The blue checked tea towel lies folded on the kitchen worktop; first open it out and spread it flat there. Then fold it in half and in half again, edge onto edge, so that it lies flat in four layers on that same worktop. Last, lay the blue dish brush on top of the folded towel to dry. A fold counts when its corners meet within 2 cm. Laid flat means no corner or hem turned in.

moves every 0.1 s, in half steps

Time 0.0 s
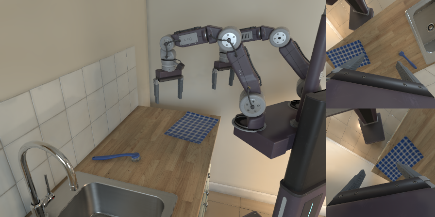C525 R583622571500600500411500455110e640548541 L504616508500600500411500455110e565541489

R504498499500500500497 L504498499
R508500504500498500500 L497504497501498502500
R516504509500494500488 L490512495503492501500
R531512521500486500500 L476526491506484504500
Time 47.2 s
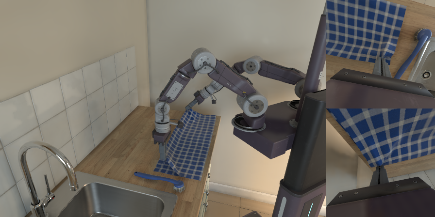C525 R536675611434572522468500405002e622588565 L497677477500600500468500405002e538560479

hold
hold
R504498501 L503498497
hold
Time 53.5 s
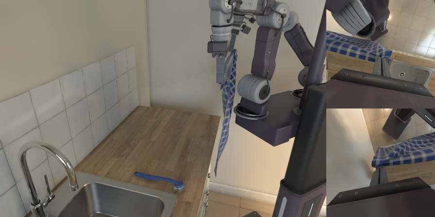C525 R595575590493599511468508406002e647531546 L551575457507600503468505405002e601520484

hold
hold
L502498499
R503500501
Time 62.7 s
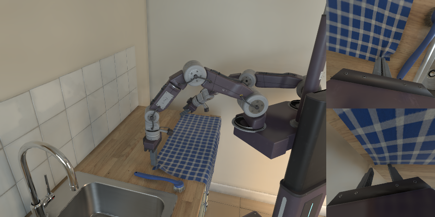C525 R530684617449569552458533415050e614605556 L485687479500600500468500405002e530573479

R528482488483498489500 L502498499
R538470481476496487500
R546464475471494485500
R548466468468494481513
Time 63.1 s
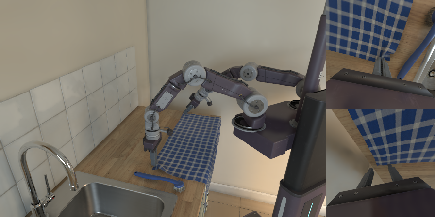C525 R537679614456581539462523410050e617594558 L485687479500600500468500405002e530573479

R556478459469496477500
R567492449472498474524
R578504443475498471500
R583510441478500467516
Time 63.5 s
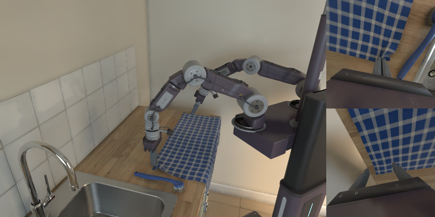C525 R550677604470593521467511406079e619586559 L485687479500600500468500405002e530573479

R587514440478500467500
R588514438478500467512
R584518443481500469500
R574522451482500472500
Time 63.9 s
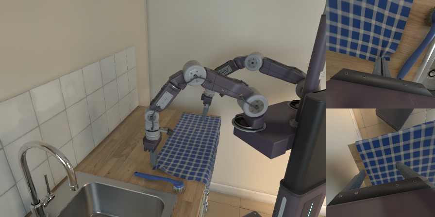C525 R567681592492599507469504405107e620581558 L485687479500600500468500405002e530573479

R557532463487500481500
R541540477494500489500
R524536490
R513526495
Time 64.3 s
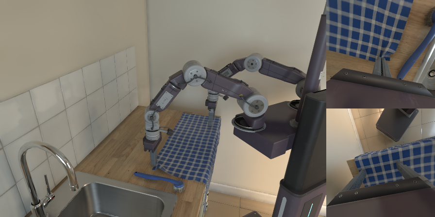C525 R576688587501600501469501405107e620583558 L485687479500600500468500405002e530573479

R506516498
R506514498500502500503
hold
R504514499501500497500
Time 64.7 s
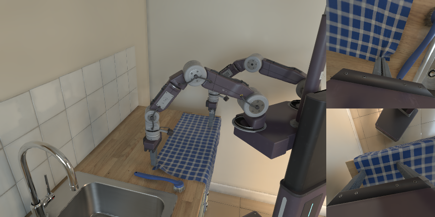C525 R576689587500600500469500405109e620584559 L485687478500600500468500405002e530573479

R504514499
hold
hold
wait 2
R496514501502500499500 L493498505
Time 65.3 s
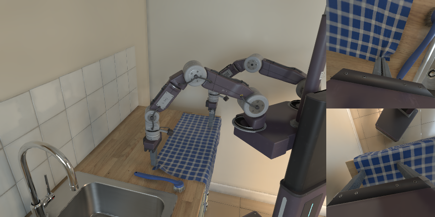C525 R576689587500600500469500405110e620584559 L485687478500600500468500405002e530573479

R483512506503500503500 L480498509
R462512513505500507500 L463500515
R446512521506500511500 L447500518
R435512525507500514500 L436500522501500502500
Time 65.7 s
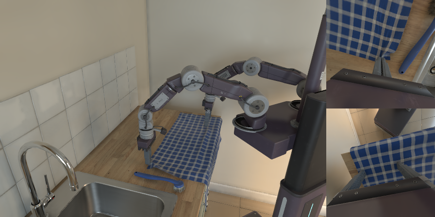C525 R568689589495600502469500405110e618589559 L476687481500600500468500405002e527578481

R431512526508500518500 L431500526501500504500
R429512527510500522500 L431500526501500510500
R427510527511502526500 L429498527501500516500
R425510528513502531500 L429496527503500520500
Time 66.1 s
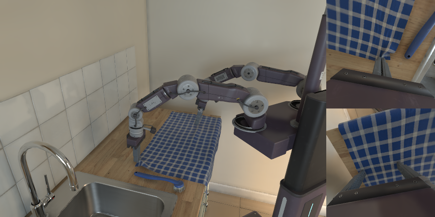C525 R555688593482598506469500405110e617596559 L464687486495600501468499405002e524589483

R426510526514500533500 L429496527504500524500
R430512524514500533500 L432498524503500527500
R434512523514500535500 L436498522501500527500
R438512522514500535500 L440498521500500525500
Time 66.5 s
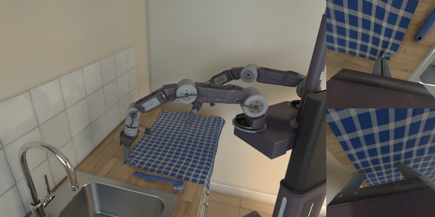C525 R540688598459590514469500405110e617598559 L449686490478597503468496405002e523594485

R444512522512500534500 L443496520498500526500
R448512520511502532500 L447498518499500528500
R453512518512502528500 L452498519498500526500
R466512512510500522500 L465496514498500520500
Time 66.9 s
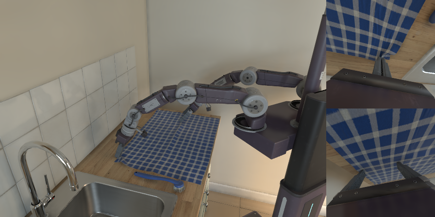C525 R528687602438576521468500405110e616602560 L437686495459591502470489405002e523597487

R480514509507500514500 L478496510500500513500
R491514505 L489498504
hold
hold
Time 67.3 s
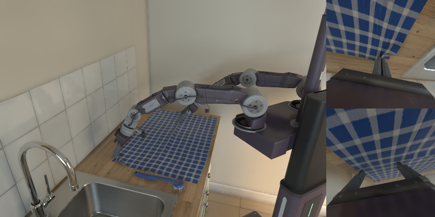C525 R525687603434572523468500405110e616605560 L435686495456590502470488405002e523597488

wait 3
L501500502
hold
hold
R512500498 L499500503500500500506
R520484495501500497493 L499500503500500500520
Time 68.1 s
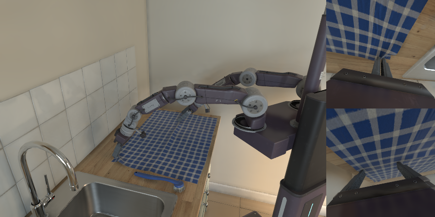C525 R526687603435572522468500405110e616604560 L434686495456590502470488405019e523598488

R533464493500500494500 L503498501
R551448489498500488490 L506494498500500500516
R574458487493500479490 L508490497
R588478486490500472482 L509484497500498500507
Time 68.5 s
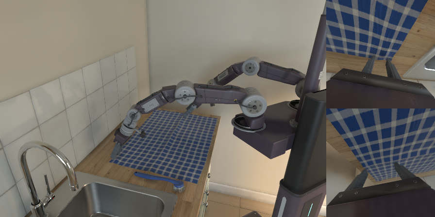C525 R537679601443579520468501405081e619588560 L435685495456590502470488405045e523597488

R598492489488500466500 L518468496
R599498491487500462486 L529448492
R601498492488500460500 L549436483499500496500
R601494492489502462487 L568434476499500490500
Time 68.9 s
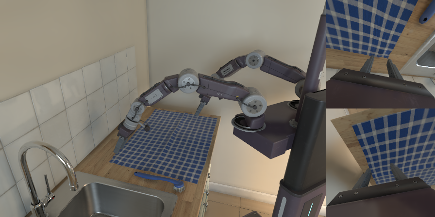C525 R556678599465593512469501405054e623579560 L442675493457590501471488405045e526583487

R601492492489502462500 L587446470500500481500
R599494493489500462488 L603462466499500473500
R595494492489500463500 L610474464500500468500
R588494493488500466496 L612478463499500466500
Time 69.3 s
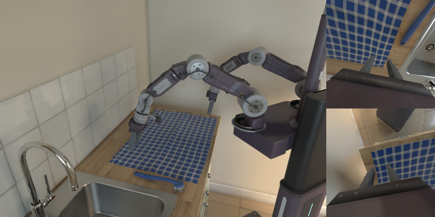C525 R575677598489599505469501405037e626576561 L463667486474597501469493405045e533567483

R569494493490502472500 L614480462499500466500
R547494496495500480500 L614480462499500466500
R527496497499500490500 L613484461498500469500
L611490459496500472497
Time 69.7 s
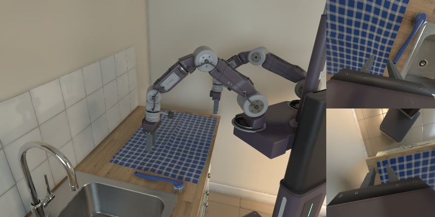C525 R584676597500600501469501405037e627575562 L485664478495600500468498405045e540558480

L611504459496500476500
L609516460497500478496
L608524458495500480500
L606526457494500483500
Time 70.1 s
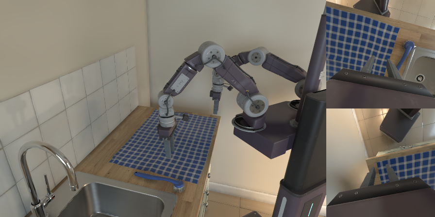C525 R584676597501600501469501405037e626576562 L508667470509600497468500405041e545553476

L606526457495500485500
L606526459495500485496
L603526460495500485500
L595524463495500485500
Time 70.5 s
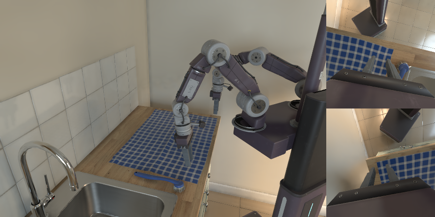C525 R584676597501600501469501405037e626576562 L529673462518598494468500405037e548551472

L572518471496500489500
L548510481497500492500
L526504489
hold
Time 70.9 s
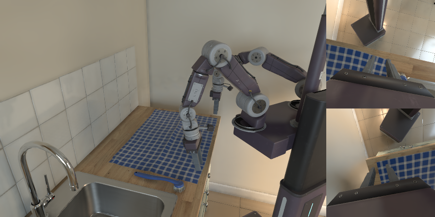C525 R584676597501600501469501405037e626576562 L537675458522597493468500405037e548551469

L502500499499500498500
hold
hold
R501506497 L502506499
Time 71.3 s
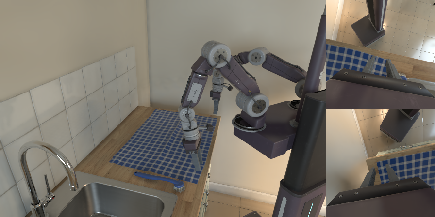C525 R584676597501600501469501405037e626576562 L537676458523597493468500405037e548552469

R500516494 L499514498
R497530486 L492528496501500502500
R494542483 L487542494
R496546482 L487546492
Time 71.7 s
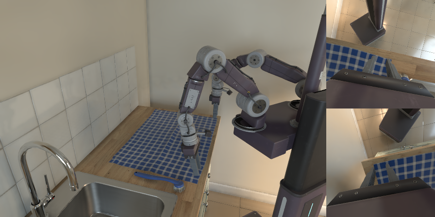C525 R582684594501600501469501405037e624579562 L535683457523597493468501405037e543556468

R497542484 L489544493501500502500
R498532488 L492532496
R500522494 L497520499
R503514497 L502510499
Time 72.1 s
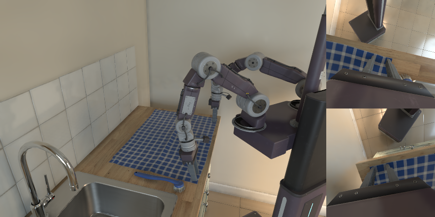C525 R582689593500600501469501405037e623582562 L533688457522597493468500405037e539562466

R503514497 L502512499501502502500
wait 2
L500510500
L500508500
hold
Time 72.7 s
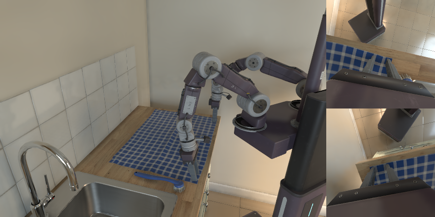C525 R582689592500600501469501405037e623583562 L533688456521597493468500405037e539562466

hold
hold
R503510497
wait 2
R499510492 L504508505
R499510485499500498490 L506508513500500500490
R498510482499500498490 L508508516500500500490
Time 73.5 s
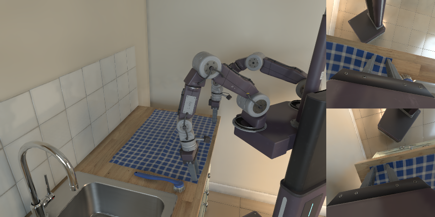C525 R581689591500600501469501405037e622582561 L534688457521598492468500405037e539561467

R497510484499500498490 L507508519501500497490
R497510486502500499490 L507508519501500497490
R497510486500500500490 L508508516502500499490
R499510490499500498490 L506508511502500499491
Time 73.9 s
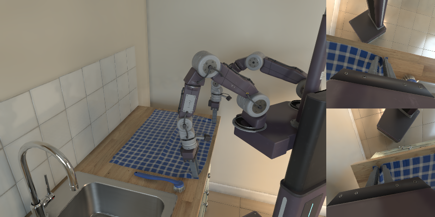C525 R580689588500600501469501405017e621582560 L534688460521598493468500405018e539561469

R501510497499500498492 L505508507501500497491
R502510499500500500493 L504508505499500498495
L504508505500500500495
R503510501500500500495
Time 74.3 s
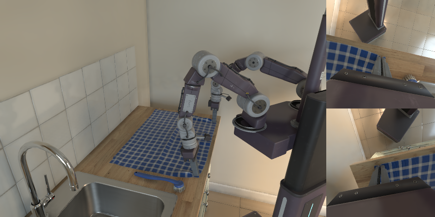C525 R580689587500600501469501405006e621581559 L535688461521598492468500405002e539561470

hold
R503510501499500498500
hold
hold
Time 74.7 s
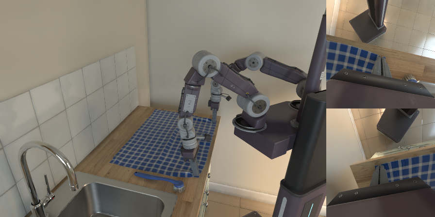C525 R580689587501600501469501405002e621582559 L535688461521598493468500405002e539561470

hold
R503498501 L503496503
R503482501 L503480503
R503456501 L503454503
R504438501 L504436501
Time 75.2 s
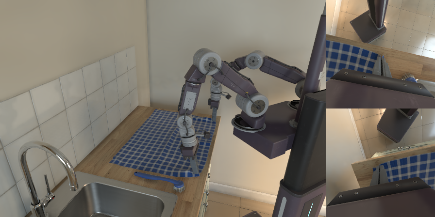C525 R580685588501600501469501405002e622579559 L534684461521597493468500405002e542557470

R506444500 L506444500
R506462498 L504462499
R502480499 L502482499
L500494500
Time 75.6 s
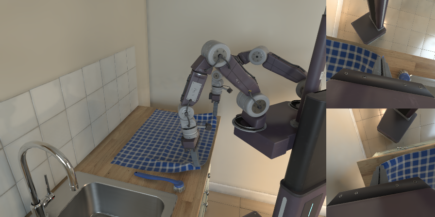C525 R580676588501600501469501405002e624573557 L535675461521598493468500405002e548551471

R500500500
hold
hold
hold
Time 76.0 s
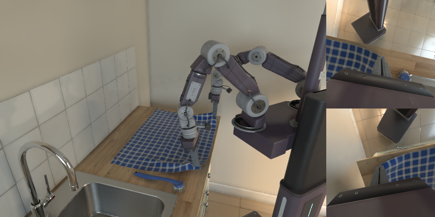C525 R580676588501600501469501405002e624573557 L535675461521597493468500405002e548551471

L504498499
R504500499 L503498497
hold
L504500499
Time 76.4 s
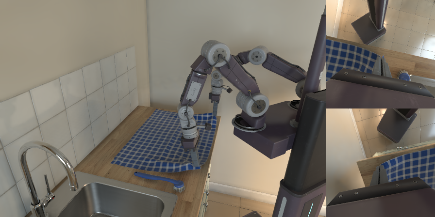C525 R580676588501600501469501405002e624573557 L535675461521597493468500405002e548551471

hold
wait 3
R504482499 L506482498501500504500
R506462500 L509464497503500509500
R513434500 L515436495506500517500
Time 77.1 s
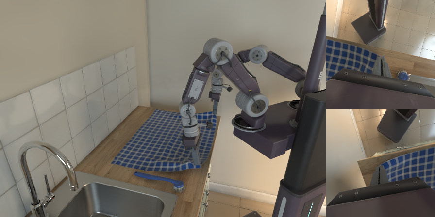C525 R580673588501600501469501405002e625571557 L535672461518598494468500405002e552548471

R517410500 L520412495507500521500
R519396500 L521396495508500523500
R517392500 L523392494507500519500
R515390501 L521392495504500511500
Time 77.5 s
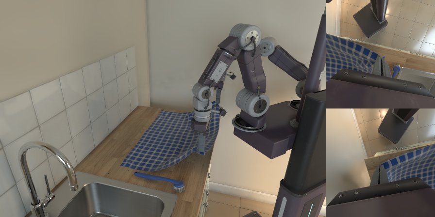C525 R584652588500600501469501405002e632560554 L539652460502600499468500405002e578536475

R515390501 L519392493504500505500
R515392501 L519390493
R517392500 L521390495501500497500
R518392498 L521390495502500495500
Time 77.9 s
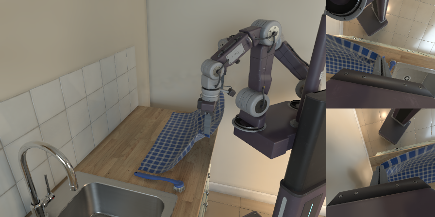C525 R586629588501600501469501405002e638553550 L543629459500600500468500405002e597534481

R521392495500500500500 L523390492506500492500
R521392495503500501500 L523390492506500492500
R521392495506500504500 L521392493504500494500
R521396495511500507500 L521396493
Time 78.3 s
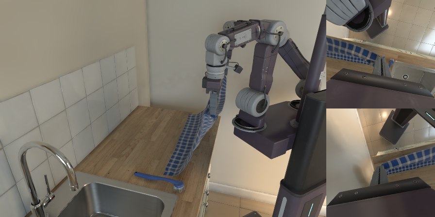C525 R590606587499600503469503405002e642549548 L547606457503600504468505406002e602535484

R521404495513500508500 L521402493
R517426494511500507500 L517424494
R509452497506500504500 L511452496
R504478501503500501500 L506476498
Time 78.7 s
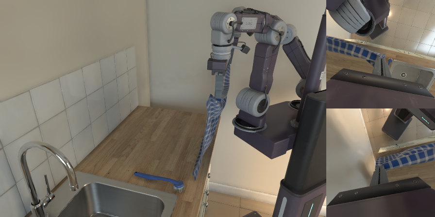C525 R594590585494599511469508405002e646545544 L551590456503600504468505406002e602535485

hold
R501500502
hold
hold
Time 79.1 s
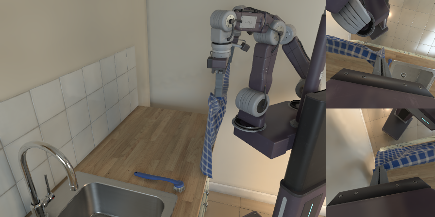C525 R594589586494599511469509405002e646545544 L550589456504600504468505405002e601535485

hold
R503496501 L503494501
R501482502e501482497 L503482501e499484498
R501466502e503462497 L503466501e499464498
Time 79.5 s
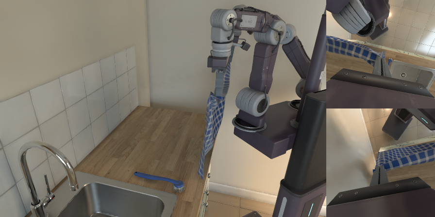C525 R594588586494599511469509405002e646544544 L551587456504600504468505405002e601534485

R502454499e501452497 L502454499e497454499
R502448499e500456500 L502448499e497456499
R503448501e498458501 L503448501e497456499
R503458501e501454497 L503458501e500456500
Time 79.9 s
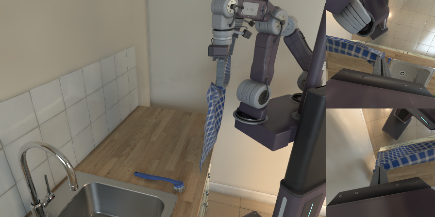C525 R594577586494599511469509405002e646535544 L550577456504600504468505405002e601524484

R503474501e505462496 L503474501e500466500
hold
L503498501500500500500
hold
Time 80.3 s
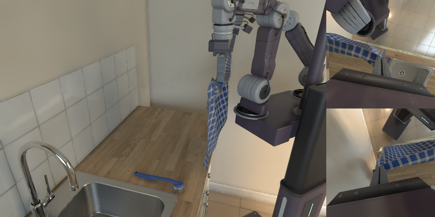C525 R594574586494599511469509405002e646530544 L551574456504600504468505405002e601519485

hold
hold
hold
R503502501 L502500499
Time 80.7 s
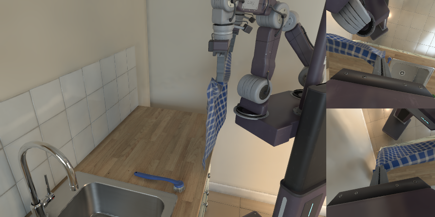C525 R594574586494599511469509405002e646530544 L551574456504600504468505405002e601520485

R503514501e503512497 L502512499e500514500
R503530501e503528497 L503530501e500532500
R502544499e503538497 L503544501e500542500
R502550499e505538496 L503548501e501542502
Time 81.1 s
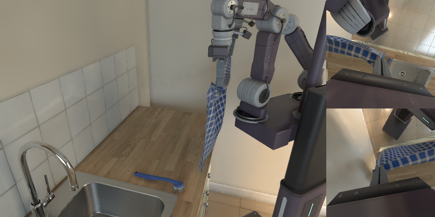C525 R594580586494599511469509405002e647535544 L551580456504600504468506405002e601525485

R503546501e503538497 L503544501e500542500
R503538501e502540499 L502538499e500542500
R503526501e496544501 L502526499e497540499
Re494532502 L503512501e497526499
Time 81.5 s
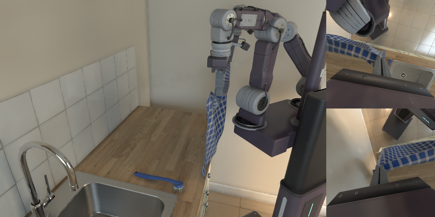C525 R594589586494599511469509405002e647543544 L550589456504600504468505405002e601533485

Le497510499
hold
hold
hold
